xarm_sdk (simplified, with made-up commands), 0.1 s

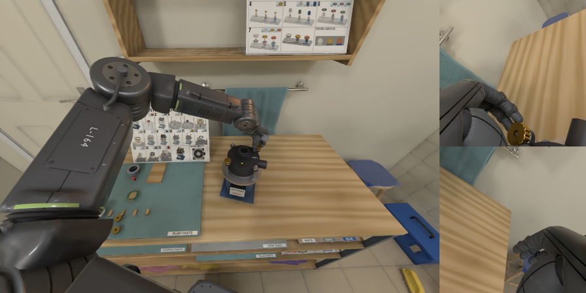R 419 -385 382, 0 0 -100, 100 0 0, 81, tips 13 -10 103, 18 89 104, 3 90 105, -11 90 102, -24 88 86. L 592 14 224, 0 0 -100, -87 49 0, 23, tips 13 -21 104, 20 -57 105, 6 -57 105, -8 -34 55, -18 -33 50. Base. Head 18 42. Camera 133 24 615, 71 23 -67, 31 -95 0
right.set_servo_cartesian([418.8, -384.9, 382.5, -179.9, -0.1, 90.1])
right.set_gripper_position(850)
right.move_thumb(12.5, -10.4, 103.3)
right.move_index(17.8, 89.0, 104.3)
right.move_middle(3.3, 89.6, 105.3)
right.move_ring(-10.6, 89.9, 102.2)
right.move_little(-23.7, 87.8, 85.8)
left.set_servo_cartesian([591.9, 13.8, 223.7, -179.8, 0.0, -119.3])
left.set_gripper_position(245)
left.move_thumb(12.7, -21.5, 104.4)
left.move_index(20.1, -57.2, 104.9)
left.move_middle(5.6, -57.3, 105.0)
left.move_ring(-8.3, -34.2, 54.7)
left.move_little(-18.3, -32.8, 49.6)
base.move(0.0, 0.0, 0.0)
head.move(17.9, 41.9)

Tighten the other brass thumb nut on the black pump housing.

right.set_servo_cartesian([418.9, -384.8, 382.5, -179.9, -0.1, 90.1])
left.set_gripper_position(39)
left.move_thumb(13.3, -34.8, 101.7)
left.move_index(19.2, -51.4, 104.1)
left.move_middle(4.6, -50.8, 103.2)
left.move_ring(-8.3, -34.2, 54.5)
left.move_little(-18.2, -32.9, 49.8)
